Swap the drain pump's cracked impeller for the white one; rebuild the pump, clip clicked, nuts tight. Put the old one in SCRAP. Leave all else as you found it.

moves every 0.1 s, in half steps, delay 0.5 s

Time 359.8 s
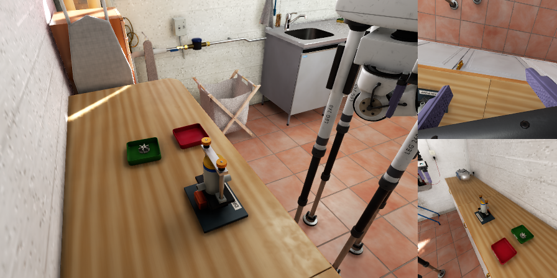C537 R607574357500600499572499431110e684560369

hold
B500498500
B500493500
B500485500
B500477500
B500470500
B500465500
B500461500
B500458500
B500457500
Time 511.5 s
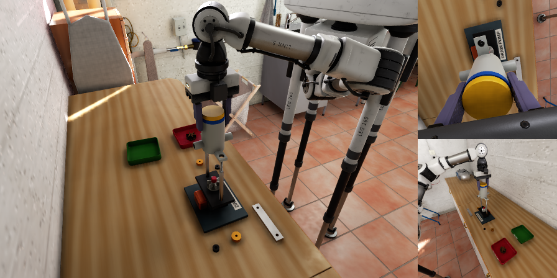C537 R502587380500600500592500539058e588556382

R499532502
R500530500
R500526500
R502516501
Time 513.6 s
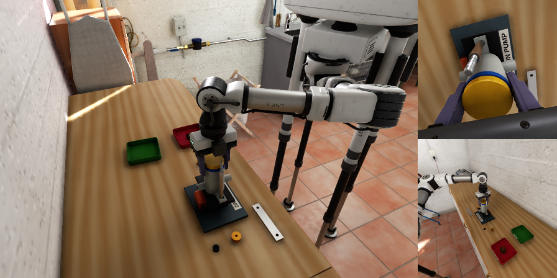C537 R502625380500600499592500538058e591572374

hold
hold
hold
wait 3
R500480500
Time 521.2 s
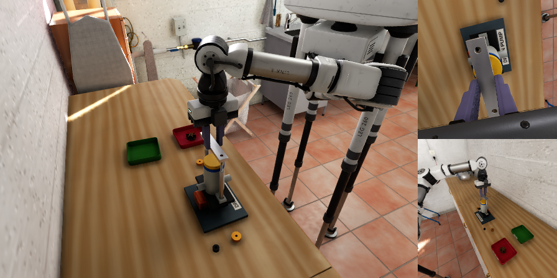C537 R502602380500600499592500539023e590562378

hold
hold
R500514500
R500530500
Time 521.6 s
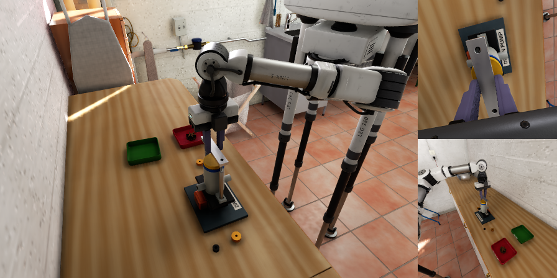C537 R502606380500600500592500538023e591564377

R500538500
R500534500
R500520500
hold
hold
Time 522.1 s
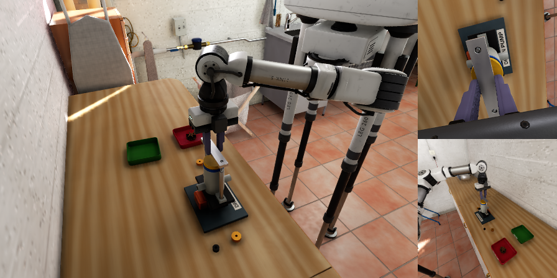C537 R502608380500600499592501538023e591565377

R500504500500500500517
hold
hold
R500502500
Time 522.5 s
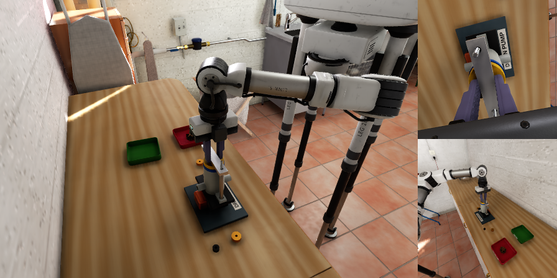C537 R502613380500600499592501538023e591567376

hold
hold
hold
hold
R500482500
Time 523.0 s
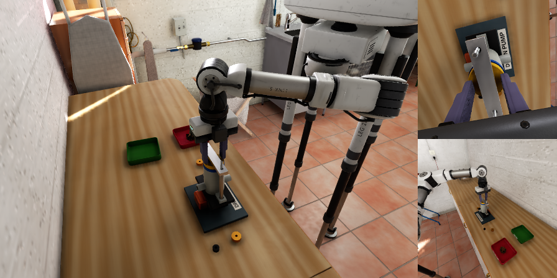C537 R502614380500600499592501538040e591568376

R500462504
R502442520500494500500
R501438542500488500493
R504456571501486498500
R506480596501486498500e488496502
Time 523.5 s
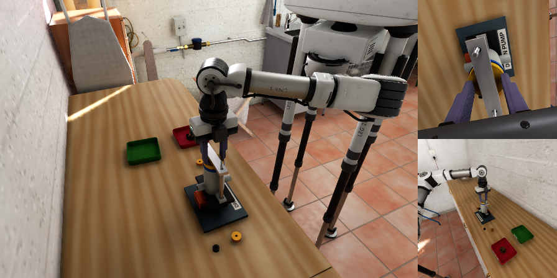C537 R502614380500600499592501538040e591568376

R509502606500486500500e486508496
R509518606500486500500
R507538599503486499500
R507556590503486499500e474532491
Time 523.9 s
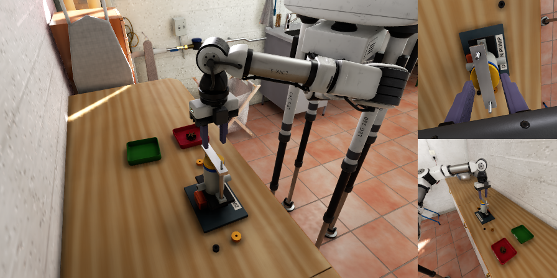C537 R502603386500600499590501543040e591563378

R506578566502486501500e475550483
R503596543500486500500e481550483
R502604520500486500500
R502608510500486500500
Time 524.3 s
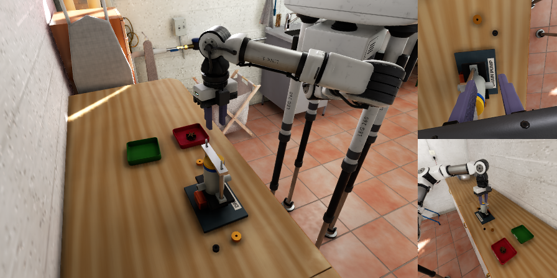C537 R504604406500600499586501552033e588561379

R501608503502486501500
R500606500500488500500
R500596500500488500500
R500580500500490500500
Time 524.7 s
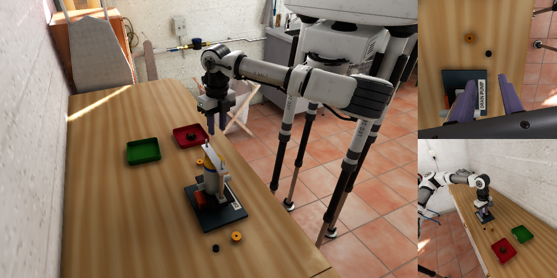C537 R505620418500600499580501560033e584568376

R501558498500492500500
R500540500
R500520500500498500500
hold
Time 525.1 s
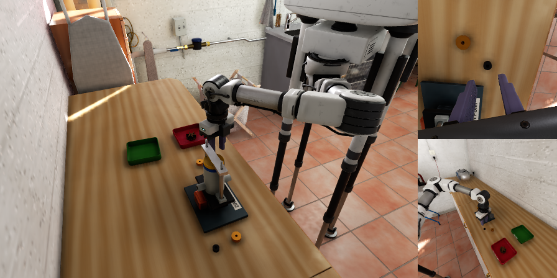C537 R505642419500600499574500567033e582577374

R500500500
hold
hold
R502510501
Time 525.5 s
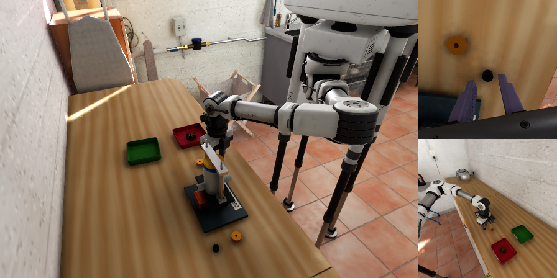C537 R504653419500600499571500571033e581582373

R502520501
R500526500
R500522500
R500512500
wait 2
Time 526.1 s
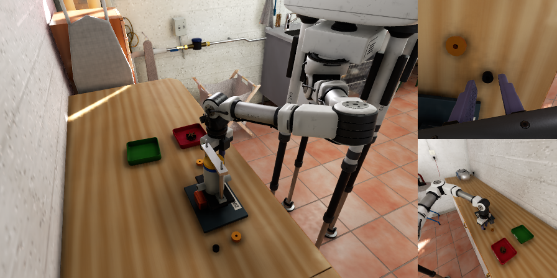C537 R505654419500600499571500571033e581583373

R500500500499500502467
hold
hold
hold
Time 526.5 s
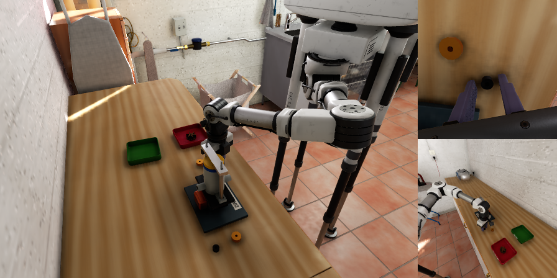C537 R505658419500600500571500571033e580585373

hold
hold
hold
hold
R500480500
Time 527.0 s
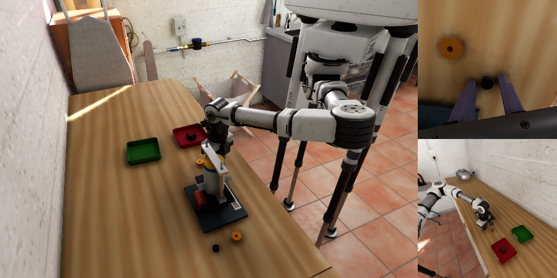C537 R505658419500600499571501571026e580585373

R500456500
R498422499
R498400499
R497386497
R498386490
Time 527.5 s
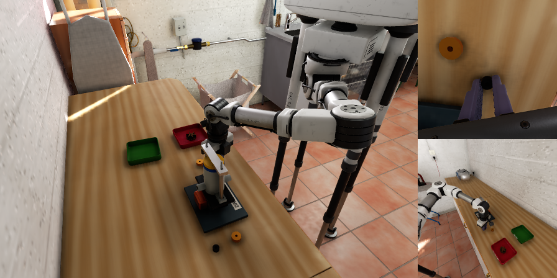C537 R505658419500600499571501571016e580585373

R494388478
R489392465
R485400448
R480408435
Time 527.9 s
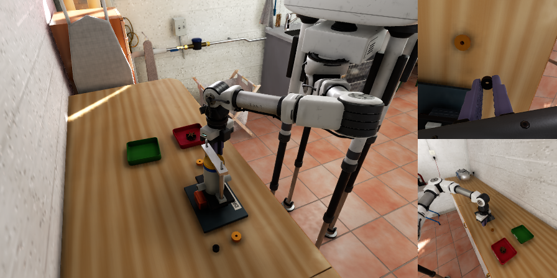C537 R504642419499600499571501571016e582578374

R478416425500498500500
R477424422
R480444426
R481466437
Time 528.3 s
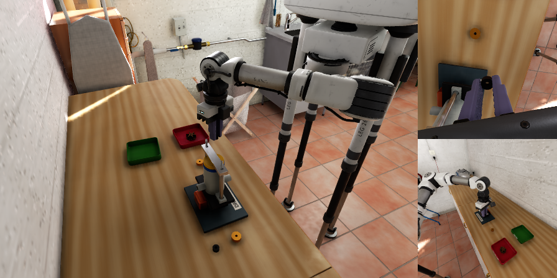C537 R503619414499600499571501571016e585569376

R488496458
R493516475
R498518490
hold
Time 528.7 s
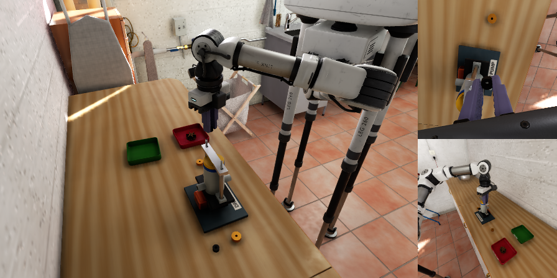C537 R499603399500600500570500571016e585564378

hold
hold
R500510500
R499518502
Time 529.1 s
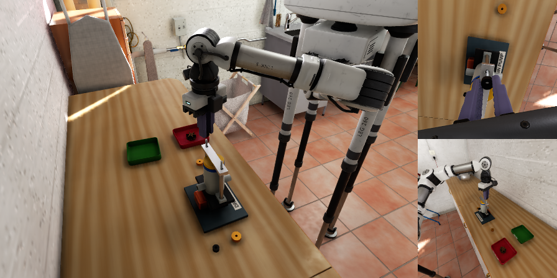C537 R497602391500600500570500571016e584564378

R500522500
R500518500
R500510500
hold
hold
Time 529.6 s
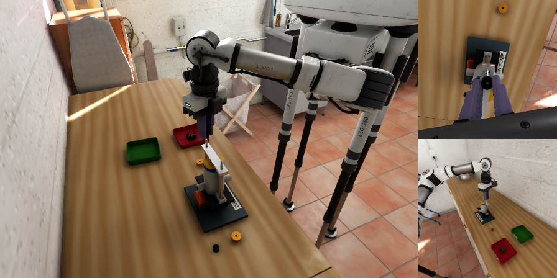C537 R497603391500600500570501571016e584564378

R500512500
R500522500
R500528500
R500524500
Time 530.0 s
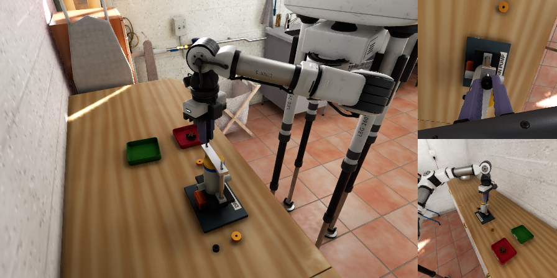C537 R497606391500600500570501571016e584566377

R500516500
hold
hold
R500504500500500500517
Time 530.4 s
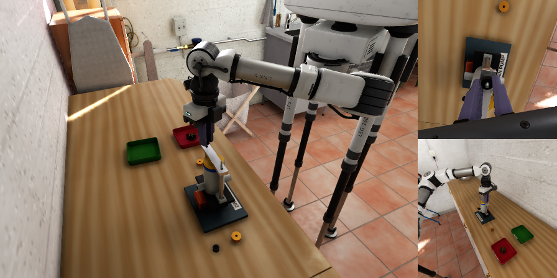C537 R497609391500600500570500571016e584567377

hold
hold
hold
hold
hold
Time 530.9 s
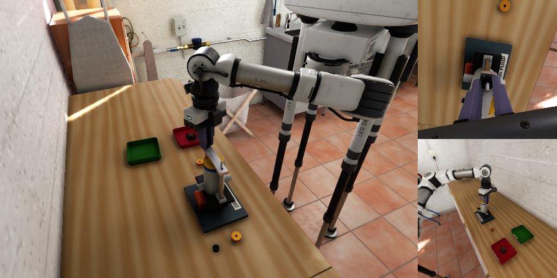C537 R497611391499600499570501571016e585568376

hold
hold
R500480500
R501460498
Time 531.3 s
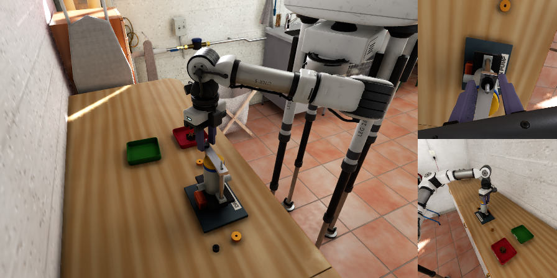C537 R497612391499600499570501571033e585568376

R500442489500496500500
R503442473500490500500
R506456441500482500500
R509480413500478500500
R511500394500474500500
R511512389500474500500
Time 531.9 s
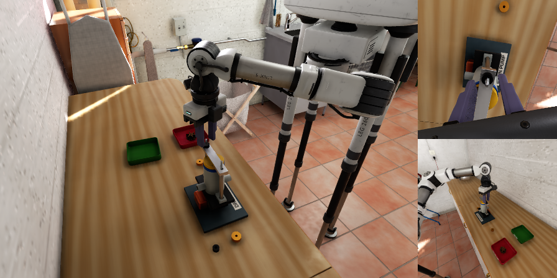C537 R497607391499600499570501571033e585567377

R512518387498474499500
R511522389498474499500
R511534394498474499500
R509552404500474500500
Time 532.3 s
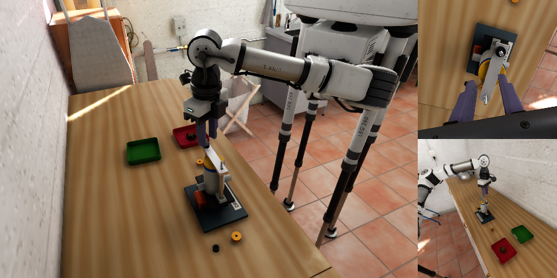C537 R498599378499600500560501580033e586564378

R507574424498474499500
R505594448497474501500
R503606473497474501500
R503612488500474500500
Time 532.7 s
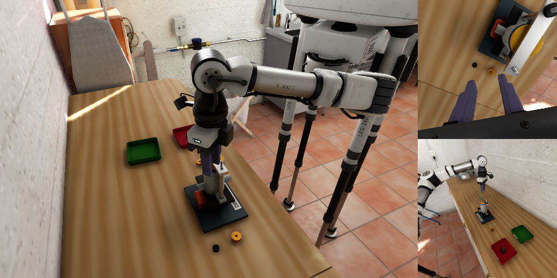C537 R501603356500600500545500589033e586566377

R501614498500474500500
R499612502500474500500
R501600503499476502500
R502584501499480502500
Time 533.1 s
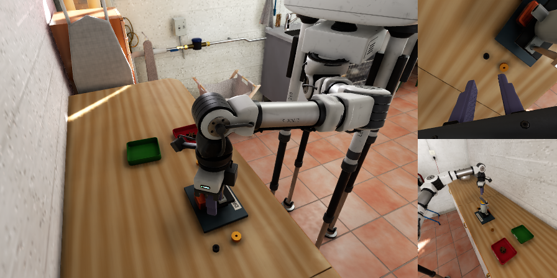C537 R502619342500600499527501596033e585573375

R502562501500486500500
R500544500500490500500
R497522501
hold
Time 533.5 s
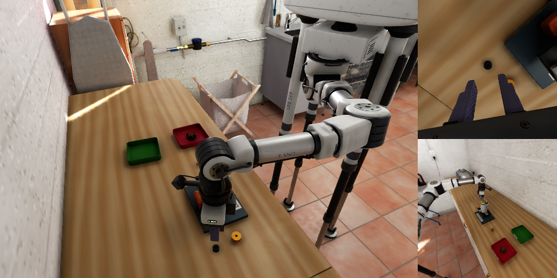C537 R502641341500600500510500600033e587584372

hold
hold
hold
R500510500
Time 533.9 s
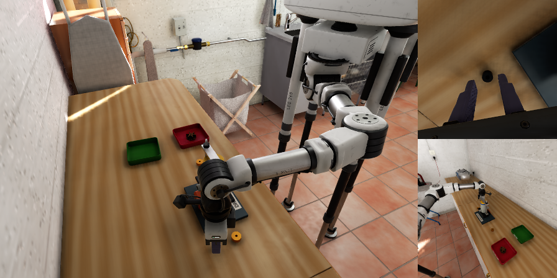C537 R502653341500600499500501600033e588590371

R500520500
R500526500
R500522500
R500514500
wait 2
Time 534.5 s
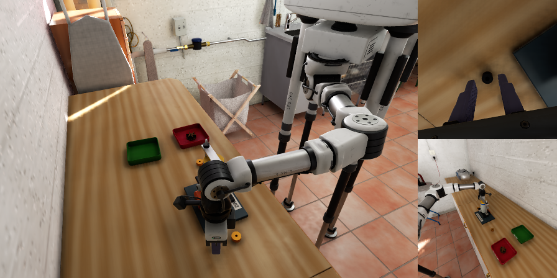C537 R502654341500600499500501600033e588591371

R500498500500500500467
hold
hold
hold
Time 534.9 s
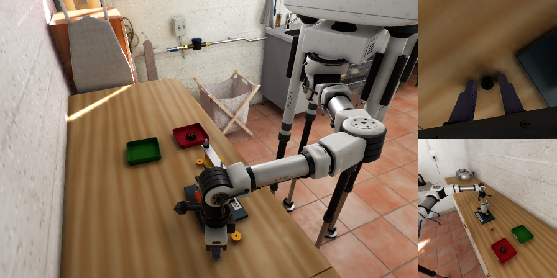C537 R502658341500600499500501600033e588593370

hold
hold
hold
hold
R500482500
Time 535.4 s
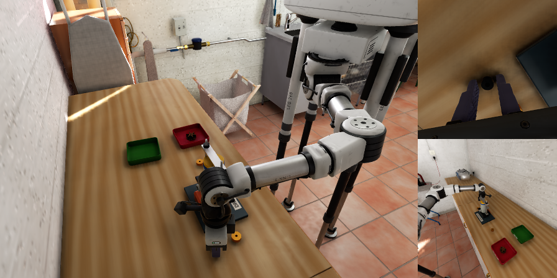C537 R502658341500600499500501600020e588593371

R500458500
R500426500
R501404498
R501390498
R500386500
R499388506
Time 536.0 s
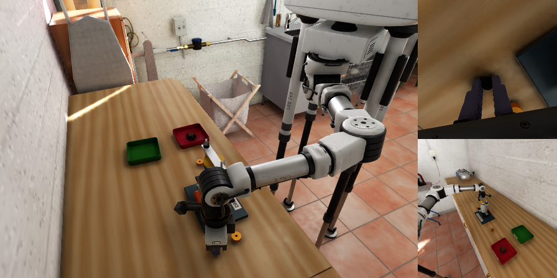C537 R502657341500600499500501600016e588592371

R501388513
R504396530
R508404552
R512420573
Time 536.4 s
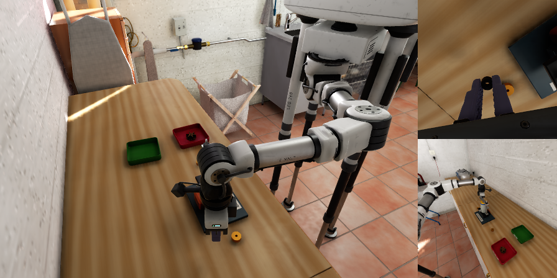C537 R502640341499600499500501600016e588584372

R514436584501498498500
R514454584
R512470577
R510488559
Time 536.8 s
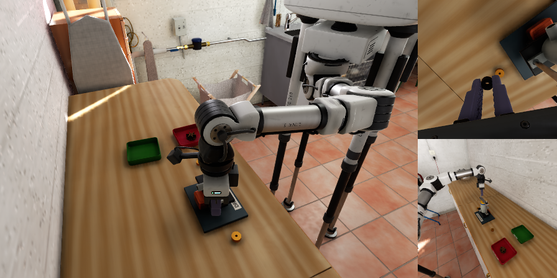C537 R503617344499600499500501600016e587573374

R507502538
R503506519502500501500
hold
hold
